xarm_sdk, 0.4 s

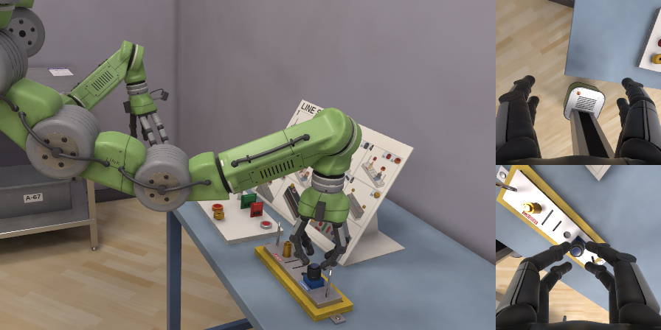R 642 -314 89, 0 0 -100, 79 -61 0, 20, tips 19 -18 147, 18 18 147, -18 18 147, -18 -19 147. L 406 337 107, 19 -10 -98, 28 -95 15, 126, tips 18 74 147, 18 -74 147, -18 -74 147, -18 74 147. Base. Camera 231 -1022 598, 31 87 -38, 95 -31 6
right.set_servo_cartesian([641.9, -313.8, 88.6, -180.0, -0.1, 52.2])
right.set_gripper_position(135)
right.move_thumb(18.8, -17.7, 146.5)
right.move_index(18.4, 18.3, 146.8)
right.move_middle(-18.4, 17.7, 146.6)
right.move_ring(-18.4, -18.7, 147.0)
left.set_servo_cartesian([405.9, 337.2, 106.6, 171.2, -8.8, 18.0])
left.set_gripper_position(850)
left.move_thumb(18.4, 74.0, 146.6)
left.move_index(18.4, -74.1, 146.5)
left.move_middle(-18.4, -74.1, 146.5)
left.move_ring(-18.4, 74.1, 146.5)
base.move(0.0, 0.0, 0.0)

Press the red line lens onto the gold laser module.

right.set_servo_cartesian([641.1, -307.9, 100.0, -180.3, -0.8, 55.5])
right.set_gripper_position(210)
right.move_thumb(18.8, -24.7, 146.5)
right.move_index(18.4, 24.3, 146.8)
right.move_middle(-18.4, 24.7, 146.6)
right.move_ring(-18.4, -24.7, 147.0)
left.set_servo_cartesian([406.3, 337.0, 106.5, 171.2, -8.7, 18.0])
base.move(0.1, 0.1, 0.0)
